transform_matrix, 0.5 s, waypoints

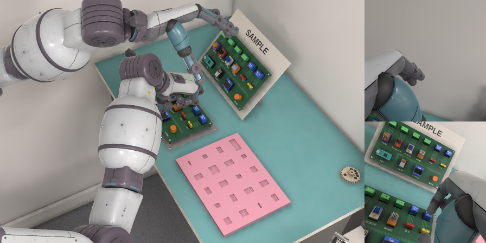R 785 -171 918, 4 8 -100, 85 -52 0, 22, tips 24 29 134, 25 88 136, 9 54 93. L 709 -325 1266, 21 -72 -66, -97 -10 -21, 119, tips 21 14 152, 30 -130 154, 6 -130 154. Base. Camera 35 -747 1988, 51 38 -77, 60 -80 0
right matrix: 0.521 0.853 0.042 0.785 0.849 -0.522 0.077 -0.171 0.088 -0.004 -0.996 0.918; gripper: 0.022; thumb: 0.024 0.029 0.134; index: 0.025 0.088 0.136; middle: 0.009 0.054 0.093
left matrix: -0.085 -0.973 0.214 0.709 -0.686 -0.098 -0.721 -0.325 0.723 -0.208 -0.659 1.266; gripper: 0.119; thumb: 0.021 0.014 0.152; index: 0.030 -0.130 0.154; middle: 0.006 -0.130 0.154
base: 0.000 0.000 0.000

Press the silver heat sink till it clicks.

right matrix: 0.521 0.853 0.036 0.712 0.849 -0.522 0.078 -0.268 0.085 -0.010 -0.996 0.929; thumb: 0.024 0.028 0.133; index: 0.025 0.089 0.136; middle: 0.009 0.055 0.092
left matrix: -0.085 -0.973 0.214 0.709 -0.686 -0.099 -0.721 -0.326 0.722 -0.208 -0.659 1.266; thumb: 0.021 0.013 0.152
